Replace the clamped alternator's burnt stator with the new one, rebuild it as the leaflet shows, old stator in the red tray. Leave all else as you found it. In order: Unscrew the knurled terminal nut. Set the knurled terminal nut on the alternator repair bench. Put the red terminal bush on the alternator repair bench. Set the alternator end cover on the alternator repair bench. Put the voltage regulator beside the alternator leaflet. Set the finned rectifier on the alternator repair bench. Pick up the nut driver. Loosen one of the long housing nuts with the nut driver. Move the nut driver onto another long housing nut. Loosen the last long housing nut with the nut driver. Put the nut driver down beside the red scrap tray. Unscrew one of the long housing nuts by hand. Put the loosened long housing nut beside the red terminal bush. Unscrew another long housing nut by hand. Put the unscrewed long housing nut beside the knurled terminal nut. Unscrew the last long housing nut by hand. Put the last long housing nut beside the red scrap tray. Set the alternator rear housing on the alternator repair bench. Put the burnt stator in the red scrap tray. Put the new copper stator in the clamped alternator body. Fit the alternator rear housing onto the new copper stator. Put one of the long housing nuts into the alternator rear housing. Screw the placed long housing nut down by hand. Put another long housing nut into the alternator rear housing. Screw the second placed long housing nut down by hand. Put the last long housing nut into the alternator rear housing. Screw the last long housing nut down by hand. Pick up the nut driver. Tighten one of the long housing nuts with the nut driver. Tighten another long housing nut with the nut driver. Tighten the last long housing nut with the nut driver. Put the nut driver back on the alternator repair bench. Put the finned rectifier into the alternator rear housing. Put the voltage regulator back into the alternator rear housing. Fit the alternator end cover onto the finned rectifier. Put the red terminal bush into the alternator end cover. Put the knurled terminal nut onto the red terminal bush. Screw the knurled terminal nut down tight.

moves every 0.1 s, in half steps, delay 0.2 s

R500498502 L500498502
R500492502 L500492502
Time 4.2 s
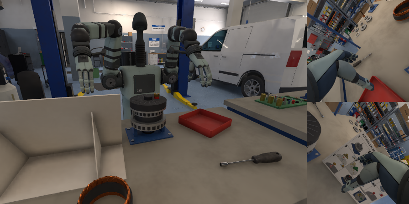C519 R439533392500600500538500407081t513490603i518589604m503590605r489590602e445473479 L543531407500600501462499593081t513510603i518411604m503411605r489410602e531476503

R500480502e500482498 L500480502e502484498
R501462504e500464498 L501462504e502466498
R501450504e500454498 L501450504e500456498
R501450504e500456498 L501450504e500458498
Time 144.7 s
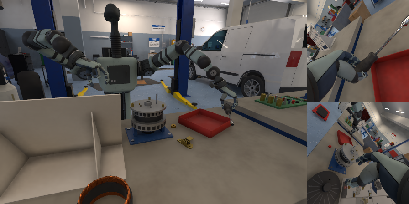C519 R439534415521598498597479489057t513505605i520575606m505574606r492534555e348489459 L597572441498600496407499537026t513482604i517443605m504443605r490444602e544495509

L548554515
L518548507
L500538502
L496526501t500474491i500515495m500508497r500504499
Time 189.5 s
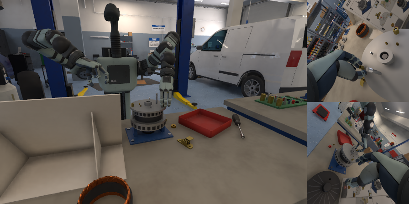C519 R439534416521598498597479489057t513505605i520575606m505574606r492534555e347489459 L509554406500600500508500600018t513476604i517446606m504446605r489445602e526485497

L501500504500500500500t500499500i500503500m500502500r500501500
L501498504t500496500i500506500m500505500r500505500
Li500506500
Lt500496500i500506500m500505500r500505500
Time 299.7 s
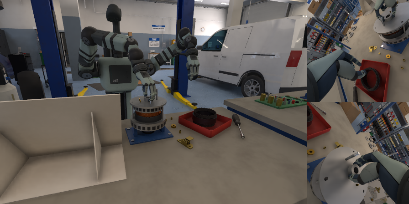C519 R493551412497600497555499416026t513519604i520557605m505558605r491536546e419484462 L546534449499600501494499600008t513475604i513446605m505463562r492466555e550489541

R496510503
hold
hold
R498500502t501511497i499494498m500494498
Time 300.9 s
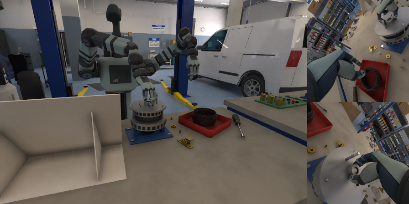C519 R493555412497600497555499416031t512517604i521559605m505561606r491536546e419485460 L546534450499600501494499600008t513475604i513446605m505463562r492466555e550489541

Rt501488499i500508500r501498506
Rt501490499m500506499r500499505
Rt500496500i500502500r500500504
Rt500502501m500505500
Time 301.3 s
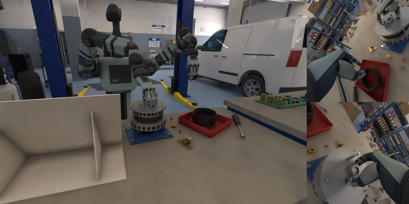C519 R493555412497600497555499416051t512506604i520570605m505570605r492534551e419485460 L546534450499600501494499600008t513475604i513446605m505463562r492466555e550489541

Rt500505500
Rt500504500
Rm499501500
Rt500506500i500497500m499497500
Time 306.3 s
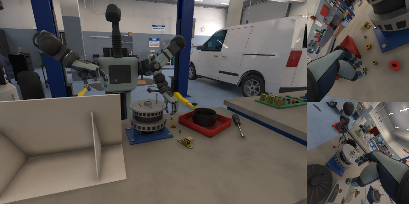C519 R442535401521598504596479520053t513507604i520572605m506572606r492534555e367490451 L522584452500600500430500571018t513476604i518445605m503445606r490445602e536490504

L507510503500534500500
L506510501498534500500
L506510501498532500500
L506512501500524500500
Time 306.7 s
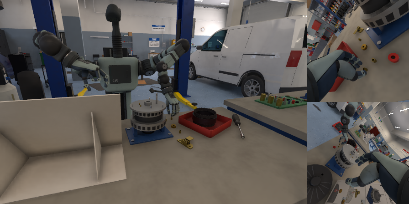C519 R442535401521598504596479520053t513507604i520572605m506572606r492534555e367490451 L524585452500600501447499584018t513476604i518445605m503445606r490445602e544494511

L502516502500514500500
L500520502500508500500
L498522502
L498516502
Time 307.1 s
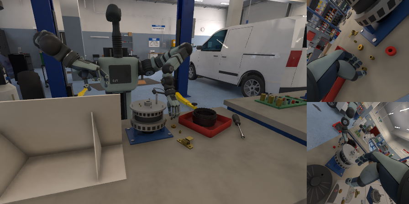C519 R442535401521598504596479520053t513507604i520572605m506572606r492534555e367490451 L525589452500600500463500593018t513476604i518445605m503445606r490445602e551499518

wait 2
Lt500498500i500501500m500502500r500502500
Lt500495500i500504500m500505500r500506500
Lm500505500
Lt500496500i500504500m500505500r500506500
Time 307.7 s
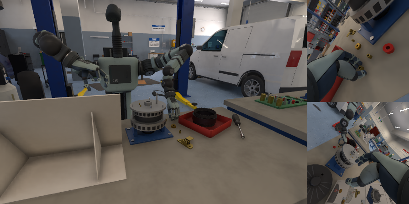C519 R442535401521598504596479520053t513507604i520572605m506572606r492534555e367490451 L525592452500600500464500593017t513476604i518445605m503446605r490445602e551501517

Lt500496500i500504500m500505500r500506500
Lt500496500i500504500m500505500r500506500
Lt500495500i500505500m500505500r500505500
Lt500497499i500501499m500500499
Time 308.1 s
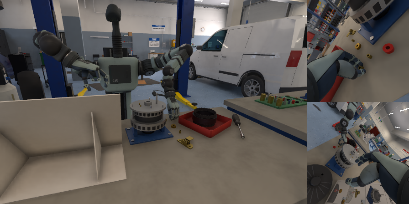C519 R442535401521598504596479520053t513507604i520572605m506572606r492534555e367490451 L525592452500600500464500593008t513471604i518450605m503451605r490452603e551501517

Lt500493497i500503498m500500498
Lt501491496i499504498m500501498
hold
Lt500494498m500503499
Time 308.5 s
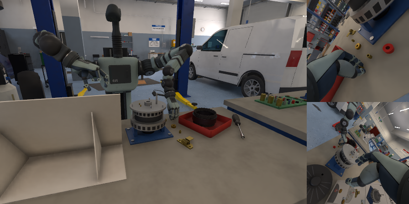C519 R442535401521598504596479520053t513507604i520572605m506572606r492534555e367490451 L525592452500600500464500593004t513469605i518451605m503454605r490457603e551501517

Li500505498
Li500506498
hold
L500496500
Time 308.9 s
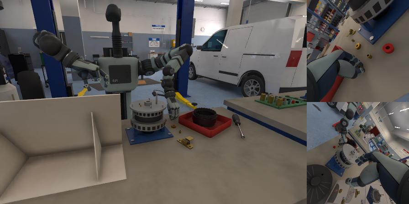C519 R442535401521598504596479520053t513507604i520572605m506572606r492534555e367490451 L525592452500600500464500593002t513468604i517451605m503454605r490458603e551501517

L500480500
L496460499
L486440491
L476428481e476460495
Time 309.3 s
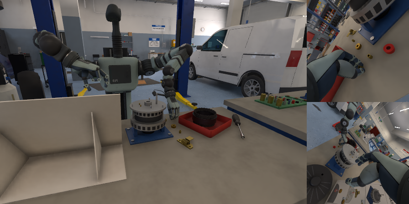C519 R442535401521598504596479520053t513507604i520572605m506572606r492534555e367490451 L525590452500600500464499593002t513468604i518452605m503454605r490458603e551500517

L465418468500502500500
L458412464
L455408462
L455408462500502500500
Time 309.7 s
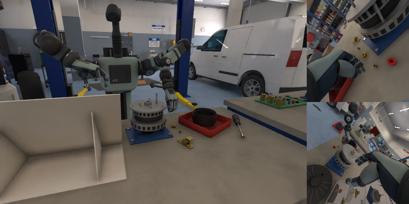C519 R442535401521598504596479520053t513507604i520572605m506572606r492534555e367490451 L522579449500600500464500593002t513468604i518452605m503454605r490458603e546492517

L455410462
L455412460500502500500
L450416457500502500500
L445424452
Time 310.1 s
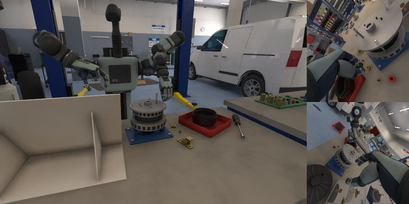C519 R442535401521598504596479520053t513507604i520572605m506572606r492534555e367490451 L511557439500600500465500594002t513468604i518452605m503454605r490458603e536481515

L435442444500502500500e437484454
L430460437
L427488433498502500500
L425508432498502500500
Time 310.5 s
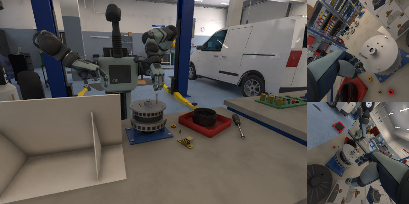C519 R442535401521598504596479520053t513507604i520572605m506572606r492534555e367490451 L502543430499600501466499594002t513468604i518452605m503454605r490458603e523475509

L427524435
L435528442498502500500
L450524455
L467514470
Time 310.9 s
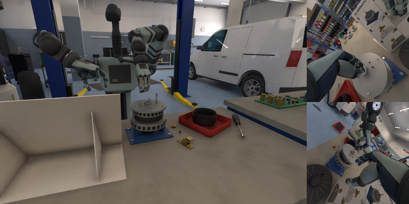C519 R442535401521598504596479520053t513507604i520572605m506572606r492534555e367490451 L484543414499600501467499594002t513468604i518452605m503454605r490458603e507477496

L485506487
hold
hold
hold
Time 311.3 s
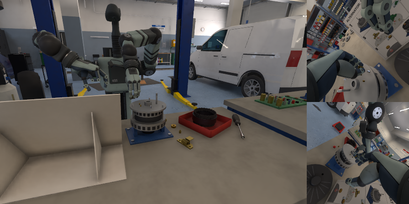C519 R442535401521598504596479520053t513507604i520572605m506572606r492534555e367490451 L476547407499600500468499595002t513468604i518452605m503454605r490458603e499481489

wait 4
L503498504
hold
L503498504
hold
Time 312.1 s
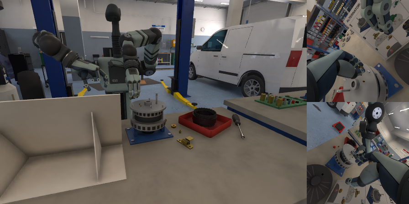C519 R442535401521598504596479520053t513507604i520572605m506572606r492534555e367490451 L476546407499600500468500595002t513468604i518452605m503454605r490458603e499481489

hold
L502512508
L500526510
L500528510
L501524506
L501520504
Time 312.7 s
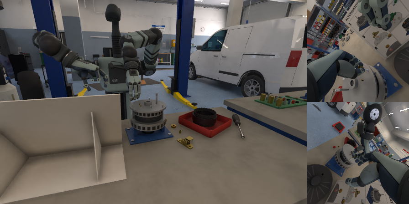C519 R442535401521598504596479520053t513507604i520572605m506572606r492534555e367490451 L476548407499600500468500595002t513468604i518452605m503454605r490458603e500481489

L501516504
hold
hold
hold
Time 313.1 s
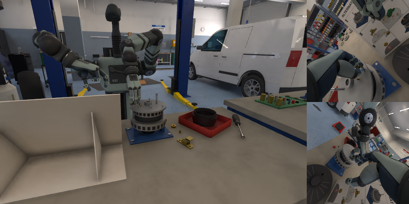C519 R442535401521598504596479520053t513507604i520572605m506572606r492534555e367490451 L476553408499600500468500595002t513468604i518452605m503454605r490458603e501483488

L501500504500542498500t499493498i499506498
L503500504500584498500t499489496i499508497m501504499e581512516
L503498504500602500500t500489496
L503498504500602500500m501505498
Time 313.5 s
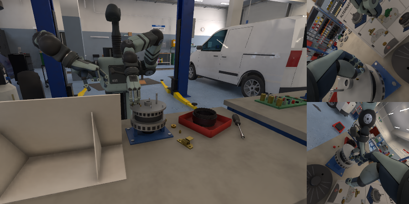C519 R442535401521598504596479520053t513507604i520572605m506572606r492534555e367490451 L476554408500600500478500598002t513467604i518452605m503454605r490458603e504482489

L500498502498602500500r500501500
L500498502498596500500t501492497i500506498m500504498
L500496502498562500500t500497499i500502499m500501499r500500499
Lt500501500i500499500m500499500r500499500
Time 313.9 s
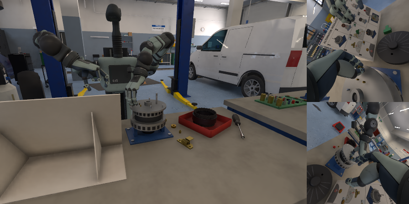C519 R442535401521598504596479520053t513507604i520572605m506572606r492534555e367490451 L476554408500600501549500587001t512467604i517452605m503454605r490458603e518487491

L501498504500504500500r500498500
Li500499500m500499500
Lt500501500i500499500m500499500r500498500
Lt500503500i500496500m500496500r500496500
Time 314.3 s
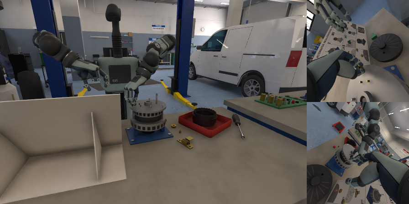C519 R442535401521598504596479520053t513507604i520572605m506572606r492534555e366490451 L476554408500600500571500570004t512469604i518452605m503453605r490457602e519489490

Lt500507500i499492500m501490500r500491500
Lt501507500i499491500r500491500
Li500496501m500495500r500491500
hold
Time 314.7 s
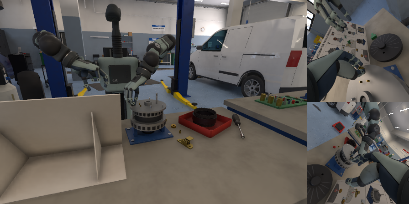C519 R442535401521598504596479520053t513507604i520572605m506572606r492534555e366490451 L476554408500600500571500570012t512472604i518447605m503448605r490453602e519489490

Lm500501500
L500498502500492500500
L498498502500458500500
L498498502500422500500
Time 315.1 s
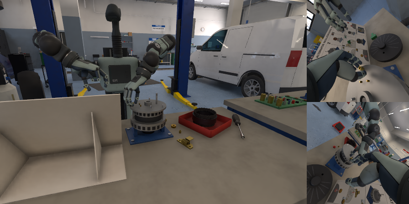C519 R442535401521598504596479520053t513507604i520572605m506572606r492534555e366490451 L476554408500600500571500570021t513477604i518443606m503443605r490444602e519489490

L499498504500402500500e469480500
L498498502500406500500i500502500m500501500r500501500
L500496500500440500500t500498500i500504499
L502496502t501494499i500506498m500502499
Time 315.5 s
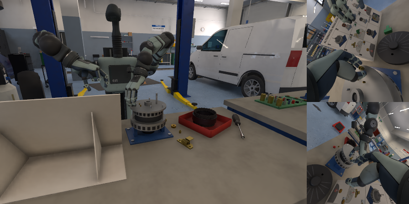C519 R442535401521598504596479520053t513507604i520572605m506572606r492534555e366490451 L476554408500600501531500595021t513477604i518443606m504444605r490444602e516485491

L505498513500496500500t500501501i500501500m500501500
L503498524t500501501i500498501
L486498521
L470498512
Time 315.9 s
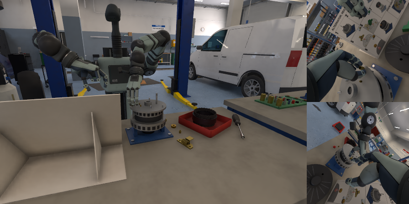C519 R442535400521598504596479520053t513507604i520572605m506572606r492534555e367490451 L476554409500600501505499600015t513474604i518448605m504446605r490445602e512484491

L455500509i500503499m500503499
L456500505
L489498484m500507498
L523498463m500502500r501506499
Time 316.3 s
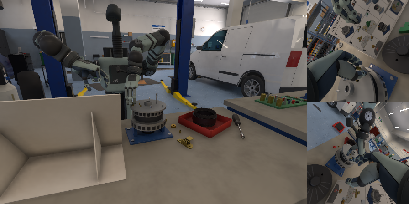C519 R443535401521598504596479520053t513507604i520572605m506572606r492534555e367490451 L473553411500600500505500600021t513476605i518445606m503439607r490445602e510482491

L544500466m500499500
L542502485m500499500r500501500
L536500499m500499500
L538498506t496499499
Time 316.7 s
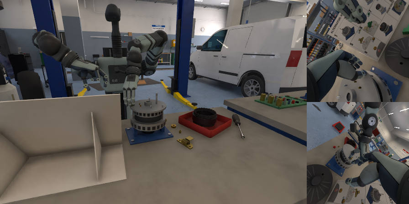C519 R442535401521598504596479520053t513507604i520572605m506572606r492534555e366490451 L473553406500600501505499600017t513476605i518446605m503447605r490445602e508484489

L530498525t494496499
L511500543t496497499
L485498536t499499500
L467498519
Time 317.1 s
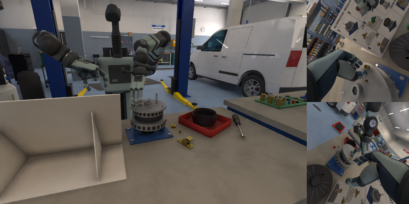C519 R442535401521598504596479520053t513507604i520572605m506572606r492534555e367490451 L481554406500600501505499600018t513477605i518446605m503445605r490445602e513484491

L456498507t501500500
L446498505
L440498508i501506499
L452498506i500504499
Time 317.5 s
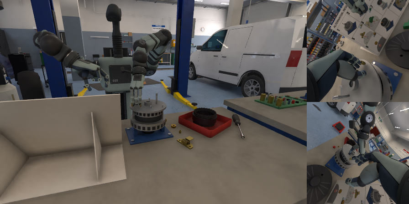C519 R443535401521598504596479520053t513507604i520572605m506572606r492534555e367490451 L478554411500600500504500600020t512476604i516440606m503445605r490445602e512482493

L489498484i500501500m501506498
L523498463
L542500467m500501500
L542502485m500499500e521516494
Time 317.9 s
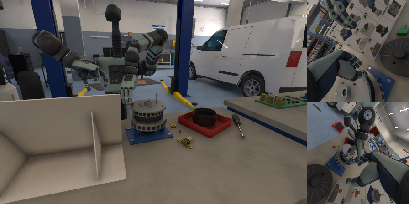C519 R442535401521598504596479520053t513507604i520572605m506572606r492534555e366490451 L470553409500600500505500600017t513476604i518446605m503445605r489443603e507482490

L536498499
L538498505
L530500525
L511500543t496496499
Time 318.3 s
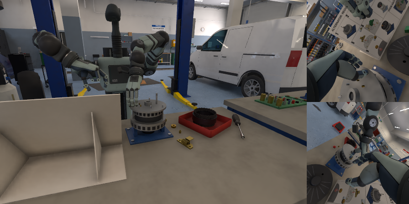C519 R442535401521598504596479520053t513507604i520572605m506572606r492534555e366490451 L476553405499600501506499600019t518478605i518446605m503446605r490445602e510485489

L487498537t499499500
L467496519
L456498507
L446498505
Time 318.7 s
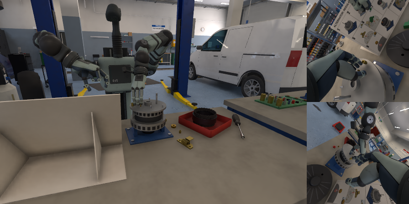C519 R443535401521598504596479520053t513507604i520572605m506572606r492534555e367490451 L480554410500600500505500600018t512476604i518445606m503445605r490445602e515483493

L442498508
L449498509i500504499m501504499
L469498508i500501500m501506499
L485502507m500502500r501505499
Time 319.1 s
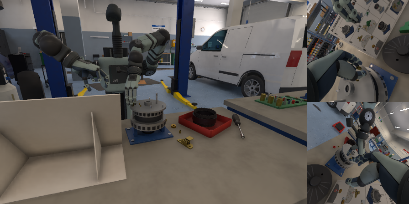C519 R443535400521598504596479520053t513507604i520572605m506572606r492534555e366490451 L474554410500600500504500600021t512476604i518444606m502440606r490445602e510482491

Li500499500
hold
Lr500499500
hold
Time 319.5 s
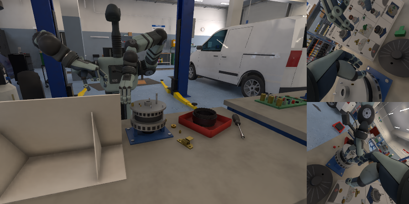C519 R442535401521598504596479520053t513507604i520572605m506572606r492534555e366490451 L468553412500600500505500600017t512476605i518446606m503446605r489445602e507482490

L512498489
L534498466
L545500460
L542500477
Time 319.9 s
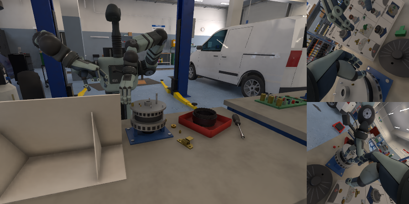C519 R442535401521598504596479520053t513507604i520572605m506572606r492534555e367490451 L469553410500600500505500600018t512476605i518445605m503446605r489444602e507482490

L538498496
L537498503
L535498513
L521500534t495495499
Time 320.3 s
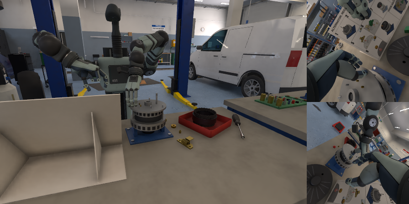C519 R442535400521598504596479520053t513507604i520572605m506572606r492534555e367490451 L475554405499600501506499600019t516477605i518445605m503446605r489444602e510484489

L499500543t499498499
L475498530e501498504
L462496512t501500500
L452498504
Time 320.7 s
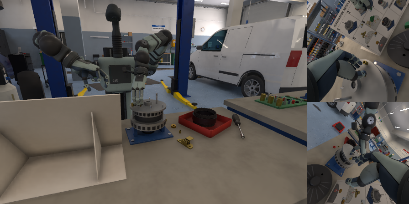C519 R443535400521598504596479520053t513507604i520572605m506572606r492534555e367490451 L481554409500600501505499600018t512476605i518445605m503446605r489444602e514483493

L442498506i501505499
L447498509i501508499
L469498496i500502500
L510502471r501503499
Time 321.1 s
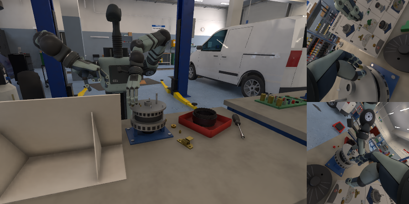C519 R443535400521598504596479520053t513507604i520572605m506572606r492534555e367490451 L474553410500600500504500600021t513476604i517444606m502440607r489444602e510482492

L541502461i500499500
L544502475r500501500
L540498494
L537496503
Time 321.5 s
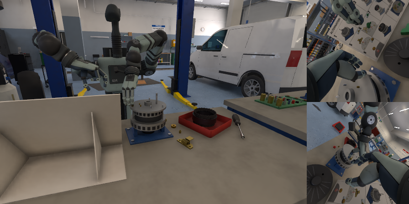C519 R442535401521598504596479520053t513507604i520572605m506572606r492534555e366490451 L473553406500600501505499600017t513476604i517446605m503446605r490445602e508484489

L533498514t495497499
L519500535t496496499
L496498542t499499500
L475496528
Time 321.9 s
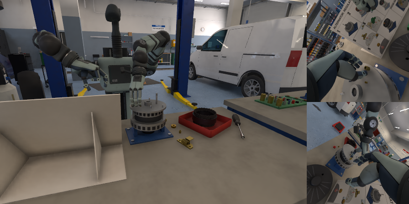C519 R442535401521598504596479520053t513507604i520572605m506572606r492534555e367490451 L479553405500600501505499600020t514478605i518446605m503446605r489445602e512484490

L462498512
L452500506
L442498508i501505499
L447498509i501507499
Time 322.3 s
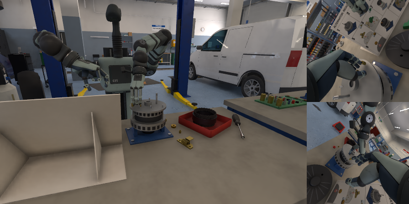C519 R443535401521598504596479520053t513507604i520572605m506572606r492534555e367490451 L479553411500600500504500600019t512476604i517443606m503446605r489445602e513482493

L469498496i500502500
L510502471e497524476
L541502459i500499500
L546502474
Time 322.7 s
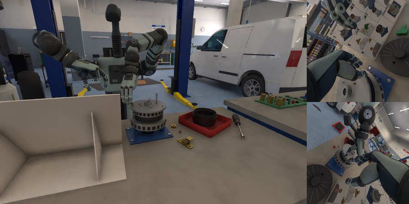C519 R442535401521598504596479520053t513507604i520572605m506572606r492534555e366490451 L469553410500600500505500600018t512476605i518446605m503445605r489443603e507482491

L538500494
L537498503
L533496514
L519498535t497495499
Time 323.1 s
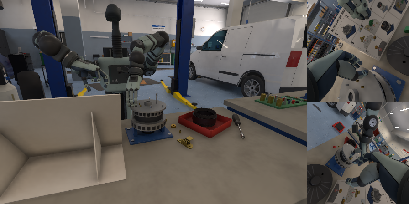C519 R442535401521598504596479520053t513507604i520572605m506572606r492534555e367490451 L476554405499600501506499600021t516479605i518445605m503446605r489445602e510485489

L497500544t499498500
L475496528
L462498512t501500500
L452498506
